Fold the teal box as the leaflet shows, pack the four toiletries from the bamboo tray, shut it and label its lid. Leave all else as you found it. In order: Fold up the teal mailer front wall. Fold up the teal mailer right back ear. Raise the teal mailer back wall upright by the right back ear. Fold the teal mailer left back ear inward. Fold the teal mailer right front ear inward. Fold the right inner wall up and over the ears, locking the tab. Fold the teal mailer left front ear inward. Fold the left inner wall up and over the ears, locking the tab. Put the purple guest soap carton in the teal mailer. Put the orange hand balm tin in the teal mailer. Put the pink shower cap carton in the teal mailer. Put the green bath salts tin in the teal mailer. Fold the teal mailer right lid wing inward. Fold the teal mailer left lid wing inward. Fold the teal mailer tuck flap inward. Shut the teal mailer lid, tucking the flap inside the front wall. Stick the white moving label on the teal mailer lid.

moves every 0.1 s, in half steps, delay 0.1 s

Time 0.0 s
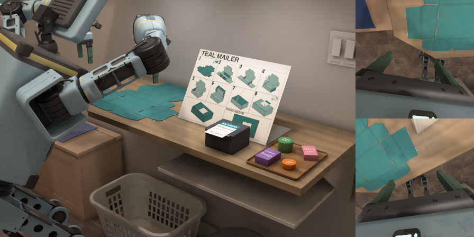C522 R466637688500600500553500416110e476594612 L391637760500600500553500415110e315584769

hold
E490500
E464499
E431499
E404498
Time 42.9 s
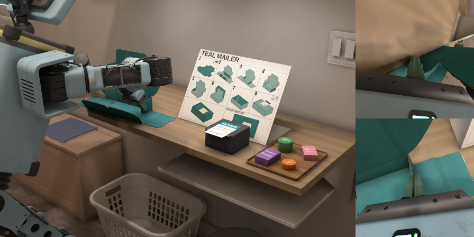C522 R460676708541580543573499432002e481611624 L418680753564567463539430440000e311650752

R501520499 L502502479518496502500
R501520499496500504500 L502502479517496503500
L508500479517494506500
L512500481517494506500
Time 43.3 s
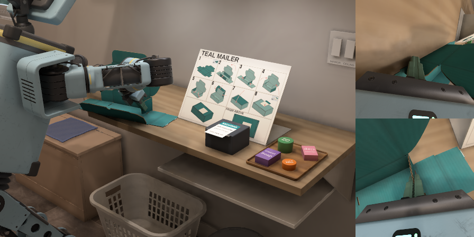C522 R460677708541580544573500432002e481611623 L418680748564573475542440433000e308650752

L513502479515494508500
L516502477518494511500
L526502473522492515500
L536502472526488519500
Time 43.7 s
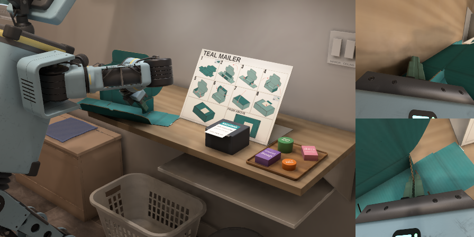C522 R461676708541580543572501430003e481611623 L420680744561578488549451428000e310649753

L530500480519490515500
hold
hold
R496518501
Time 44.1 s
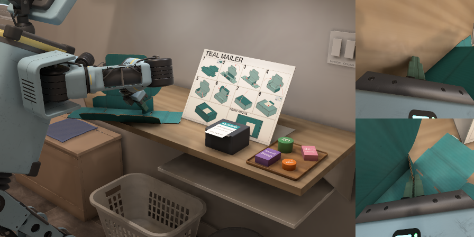C522 R461677708541580543573500431002e481611623 L425680741555583499555462426000e319649752

hold
hold
hold
L501502504
hold
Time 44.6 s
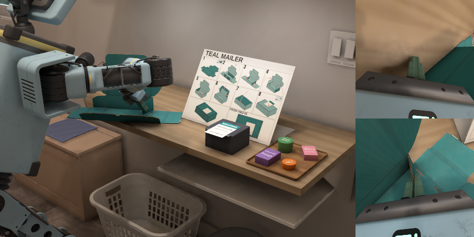C522 R461677708541580543573500431002e481611623 L425680741555584499556463426000e319648752

hold
L501502501
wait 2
L523492501512494508500
L544482500525490515500
R499520499 L551486502523488519500
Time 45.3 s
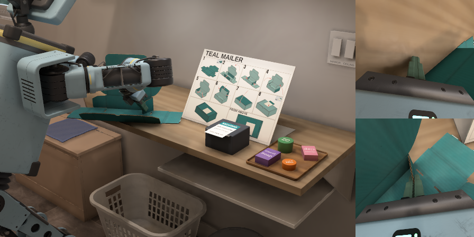C522 R461677708541580543573500431002e481611623 L426679741553585503558467425000e323648752

L539496504519490518500
L517496503515504516500
L497496497514518517500
L486488494512524519500
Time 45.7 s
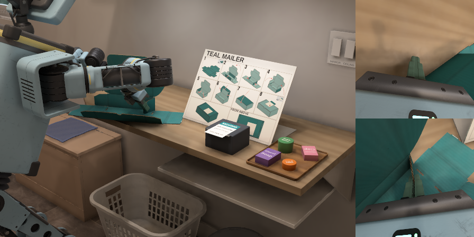C522 R462677708541581543572501430003e481611622 L432676742545588515560483421000e335644751

L478482494511526517510
L476480498511528517506e501466513
L475482496509530516508
L476480495508532514500
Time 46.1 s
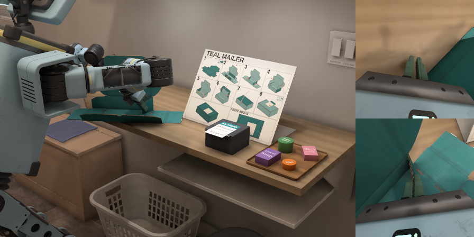C522 R461677708540580544573501432002e481611623 L429672741539591514542496409002e334639754

L478480494508534514510
L479480495509534513500
R497520497 L479480495508532512509
L479480492508532512500
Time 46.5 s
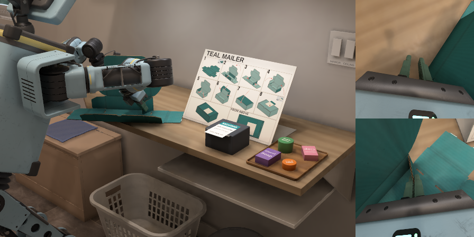C522 R461677708540580544573501432002e481611623 L423667739533594511517505402020e334633756

L479480492508532512511
L479482492508532512500
L481482491508532512523
L481484491508532512500
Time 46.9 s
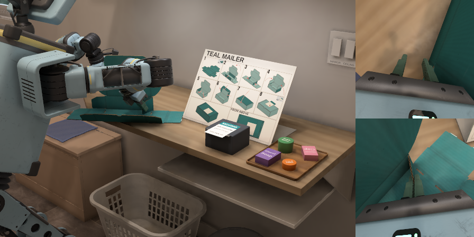C522 R461677708540580544573501432002e481611623 L419663737527596509492512401040e333629757

L481486488507530510531
L479490487507530510500
L482492487508530509523
R499520499 L482496487508526509500
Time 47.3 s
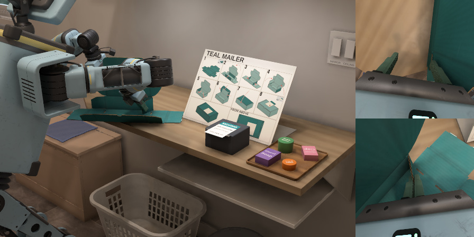C522 R461677708540580544573501432002e481611623 L414659734521597509467516407085e333625758

L485502487505524509506e501486501
L486508488505526509500
L488512487507526510505
L486518485508528512500
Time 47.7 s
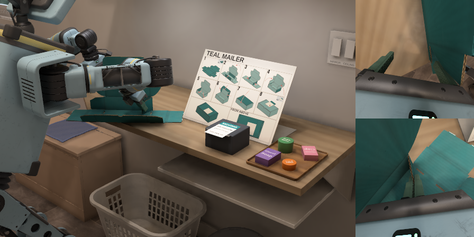C522 R460677708539581544574501432002e481611623 L410659732517598510448518416105e333623758

L486524488507530510500
L492522494504518507500
L496518501503506503500
hold
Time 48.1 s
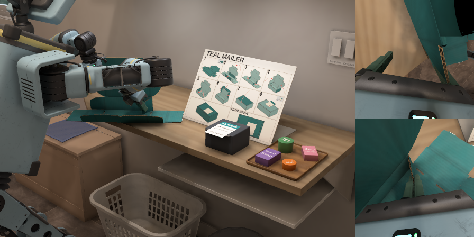C522 R460677708539581544574501432002e481611623 L408662728512599511432516428110e335623758

hold
hold
hold
L484498515497486497480
L464498528493472493465
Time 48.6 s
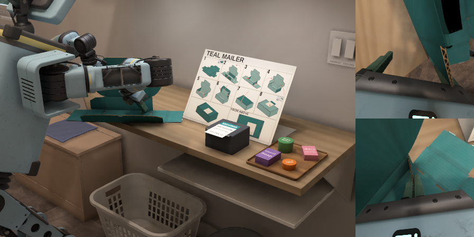C522 R460677708539581544573501432002e481611623 L407663729512599512432517429110e334623758

L458500528490468490500
L464502520492472491469
L476502512493472493500
L483504505492470494489
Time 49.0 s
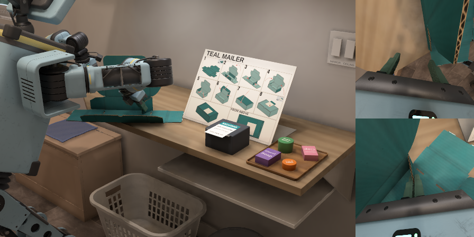C522 R460677708539581544573501432002e481611623 L399662734516598509450516415067e322625760

L486506499493468496500
L487506498493466496492
L490506498493466496500
L492506497495466494491
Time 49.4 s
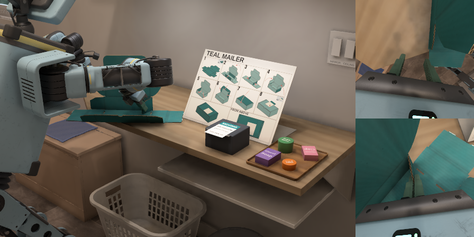C522 R460677708539581544573501432002e481611623 L396663734519598508473513405048e317627760

L490508495495464494500e487502501
L489508494492464494492
L489508491492466494500
L489508491493466496491
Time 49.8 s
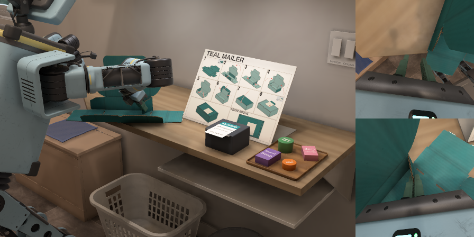C522 R460677708539581544573501432002e481611623 L393665733521597509501509400031e314628760

L492508491493466496500
L492508491493464493492
L492508491493464493500
L495508491493466496494
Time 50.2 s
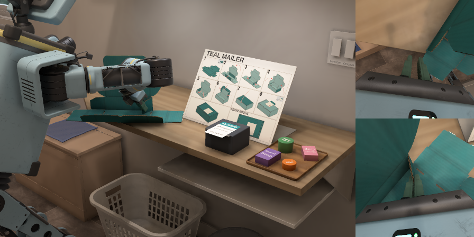C522 R460677708539581544573501432002e481611623 L391666730523597510528503404014e312631760

L495508491493466496500
L496508490493466496494
L498510489493468493500
L501510486496470490500
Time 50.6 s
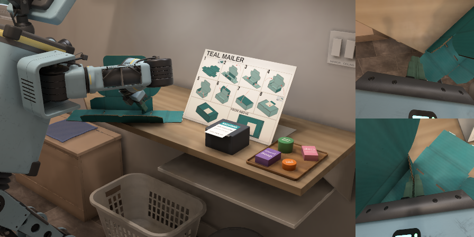C522 R460677708539581544573501432002e481611623 L389668728524596512552497415000e311634759

L506512480498472489500
L512514475498474486500
L517514471499472482500
L522516468499470482500e529528487
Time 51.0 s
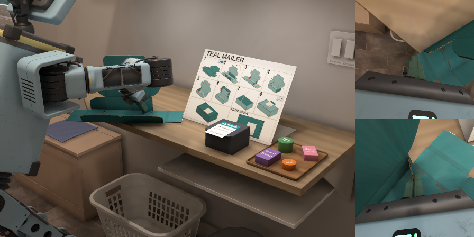C522 R460677708539581544573501432002e481611623 L390670723531594515569489428000e312639757

L524516467499468482500
L524514470501470483500
L515510481499482490500
hold
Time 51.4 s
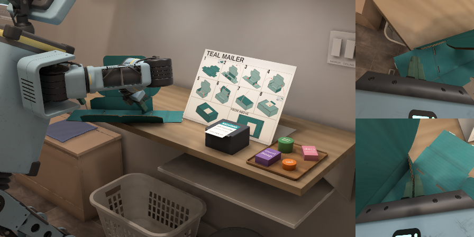C522 R460677708539581544573501432002e481611623 L395673716539589524582479446000e319646754

hold
hold
L531504501503496494500
L561508501503492489500
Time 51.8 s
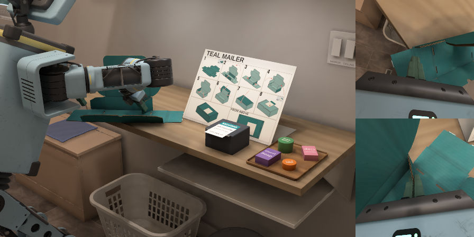C522 R460677708539581544573501432002e481611623 L396674715540588525583477449000e320647753

L572510498505490487500
L571510500505490487500
L571508500503490486500e546508482
L565508502505492487500e540504484
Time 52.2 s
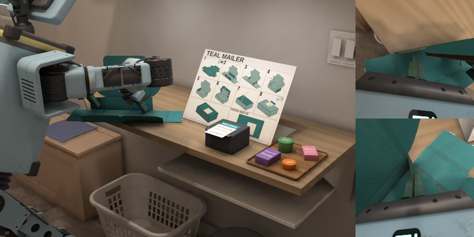C522 R460677708539581544573501432002e481611623 L412676715546583531584471454000e330651749

L542506516503496492500e516500493
L516502529e490494507
L503500535500504500500
L503500535500510503500
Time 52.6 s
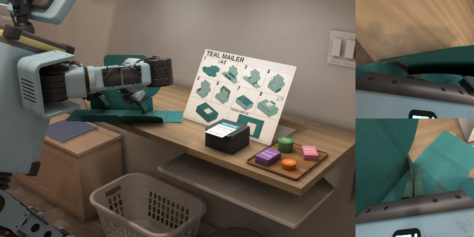C522 R460677708539581544573501432002e481611623 L419676719550580534583467455000e334650748

L504502540500514503500
L505502544500516503500
L508502547500518503500
L511502547500518503500
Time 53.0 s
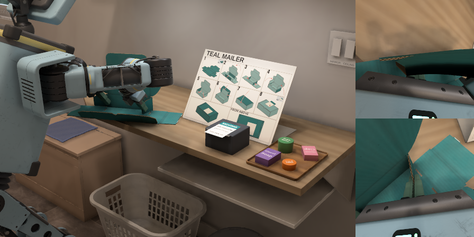C522 R460677708540581544573501432002e481611623 L420676727551581528579469447000e328647751

L514500547499518501500
L517500544500518500500
L520500545501518501500e487478512
L520500542501518501500
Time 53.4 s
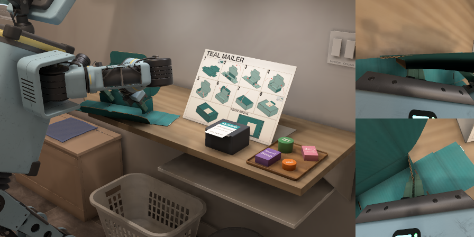C522 R461677708540581543573500432002e481611623 L423676736554582520571470436000e323644754

R500520497 L521500540500516500500
L521502535500516500500
L521502532500514500500
L520502530500512500500
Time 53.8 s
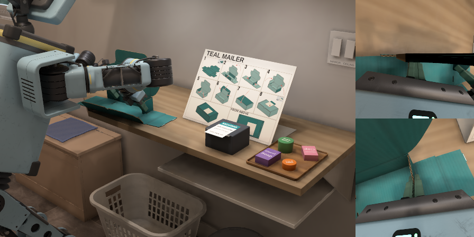C522 R461677708541580544573500432002e481611623 L427676745556582513562470427000e322640756

L518500525500510500500
L514500517503508500500
R499520499 L510500510
L504502504500502500500
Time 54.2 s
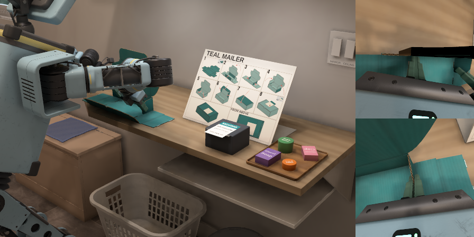C522 R461677708541580543573500432002e481611624 L430676749556582510556471423000e324639756

hold
L501502501
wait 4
L503502500
hold
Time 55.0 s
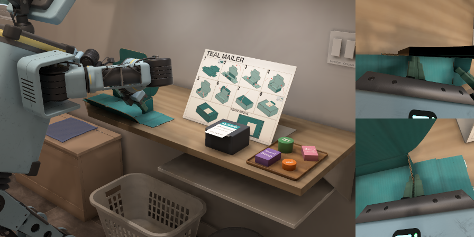C522 R461678708541580543573500432002e481611624 L431676749556582509556470423000e324639756

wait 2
R499524499
R499528499497498503500
R499534499
R499538499499498501500 L501504501
hold
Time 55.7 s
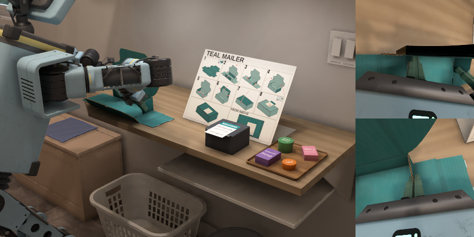C522 R461678708541580543573500432002e481612624 L431676749556582510556470423000e324639756

R500540497
hold
hold
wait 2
L483500505486504499500
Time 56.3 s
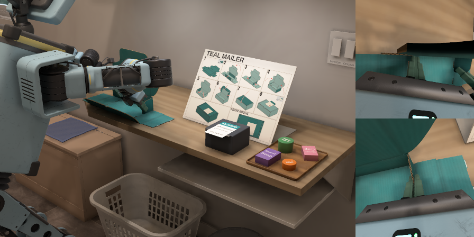C522 R461678708542580544573500432002e481612623 L431676749556582509556470423000e324639756

L461500509473508500500
L458500517470508500500
L464500523469508499500
L465500530466506499500
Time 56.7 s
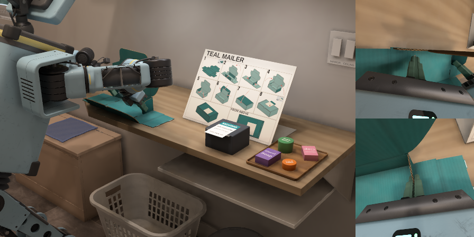C522 R461678708542580544573500432002e481612623 L423676751557582492552456427000e316639757

L465500538466506499500e469496502
L466500540466508499500e477498502
L469500537466506499500
L478502529472504499500
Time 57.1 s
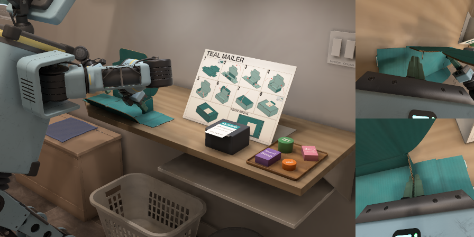C522 R461678708542579544573500432002e481612623 L414676759557576468548438438000e309638757

L489502524480504499500
L502504520484504501500
L511504520489502502500
L526506528488500505500
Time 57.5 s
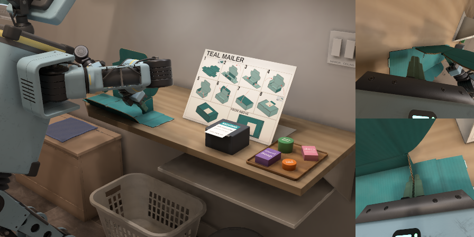C522 R461678708542579544573500432002e481612623 L412676763556570455546429447000e311640757

L541508533486500505500
L537508523488500505500
L527506505493500504500
L526506487
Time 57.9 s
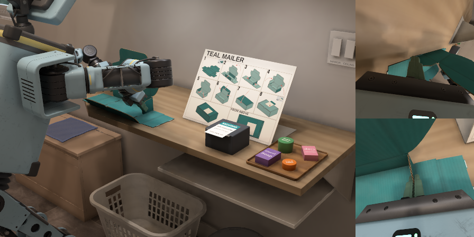C522 R461678708542579544573500432002e481612623 L419676768554567449548426453000e323639756

L528506474501498499500
L507506469512498489500
L483504470520500481500
L481502482515500486500e443504504
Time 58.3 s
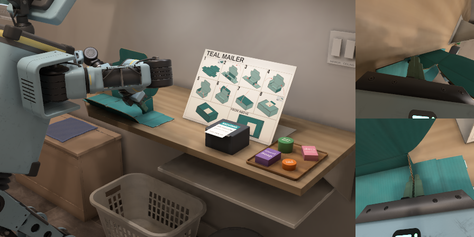C522 R461678708542579544573500432002e481612623 L421677762557567453545426450000e322641755

L493500496
hold
hold
hold
hold
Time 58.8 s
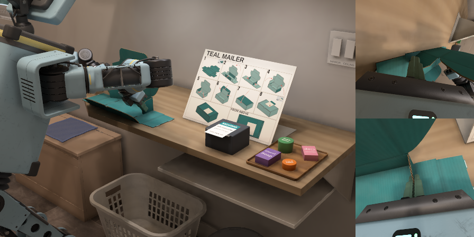C522 R461678708542579544573500432002e481612623 L419677760560567456542427446000e315642756

hold
L503502503
R499538499497500503500
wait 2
L498502483512500492500
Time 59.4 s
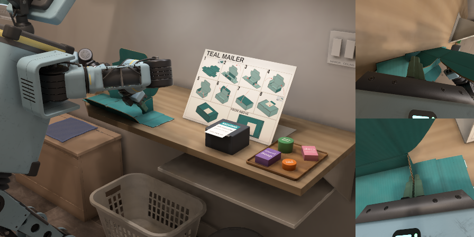C522 R461678708542579544573500431002e481612623 L419677760560567456542427446000e315642756

L491502464523500487500
L493502463523500492500
L500502470520498501500
L504502475518496502500
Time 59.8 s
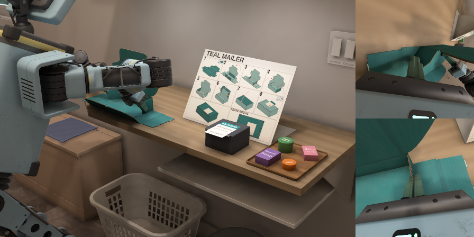C522 R461678708542579544573500431002e481612624 L418677755564568465538432437000e308642756

R500540497 L504502477517494503500
L508502479517494506500
L513502479517494506500
L515504481515494508500
